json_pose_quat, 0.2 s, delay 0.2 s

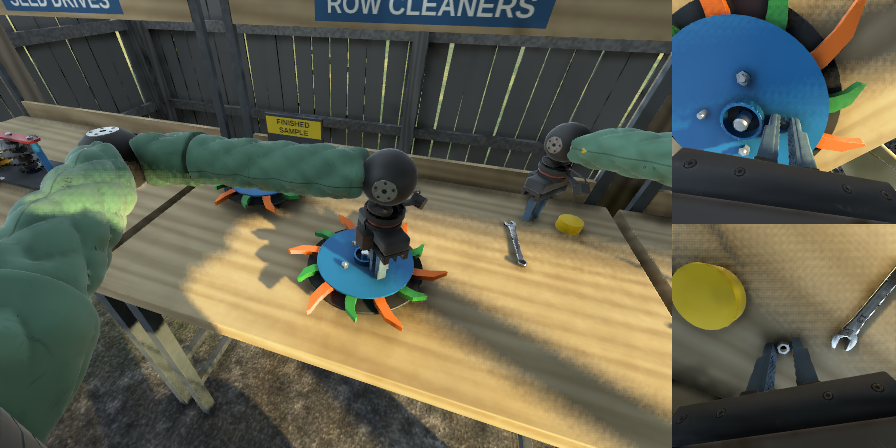R 938 -269 13, 0 0 -100, -71 70 0, 21. L 565 79 66, 0 0 -100, -78 -63 0, 12. Base. Camera 146 27 518, 74 25 -63, 31 -95 0
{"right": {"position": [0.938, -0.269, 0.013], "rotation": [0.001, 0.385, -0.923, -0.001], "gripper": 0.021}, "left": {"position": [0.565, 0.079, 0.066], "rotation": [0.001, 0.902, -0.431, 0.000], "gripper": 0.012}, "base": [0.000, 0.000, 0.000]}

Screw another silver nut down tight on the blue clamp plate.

{"left": {"rotation": [-0.002, 0.653, -0.757, 0.001], "gripper": 0.000}}
